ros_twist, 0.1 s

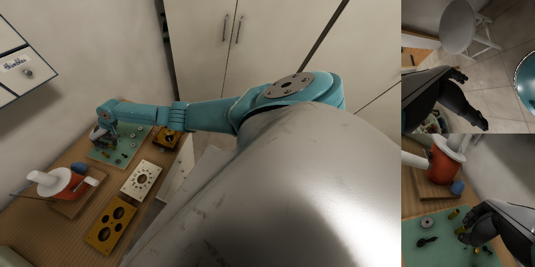R 628 -76 812, 0 0 -100, 72 69 1, 24, tips 15 27 124, 24 67 126, 6 66 125. L 103 306 611, -63 -10 -77, -52 -68 51, 96, tips 15 12 123, 21 -106 124, 4 -106 125. Base. Camera 103 -59 1363, 31 -46 -83, -83 -56 0

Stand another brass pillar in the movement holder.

right_twist: {linear: {x: 0.000, y: 0.000, z: 0.000}, angular: {x: 0.00, y: 0.00, z: 0.00}}
right_gripper: {position: 0.014}
right_thumb: {thumb_x: 0.000, thumb_y: 0.000, thumb_z: 0.000}
right_index: {index_x: 0.000, index_y: 0.000, index_z: 0.000}
right_middle: {middle_x: 0.000, middle_y: 0.000, middle_z: 0.000}
left_twist: {linear: {x: 0.000, y: 0.000, z: 0.000}, angular: {x: 0.00, y: 0.00, z: 0.00}}
left_gripper: {position: 0.096}
left_thumb: {thumb_x: 0.000, thumb_y: 0.000, thumb_z: 0.000}
left_index: {index_x: 0.000, index_y: 0.000, index_z: 0.000}
left_middle: {middle_x: 0.000, middle_y: 0.000, middle_z: 0.000}
cmd_vel: {linear: {x: 0.000, y: 0.000}, angular: {z: 0.00}}
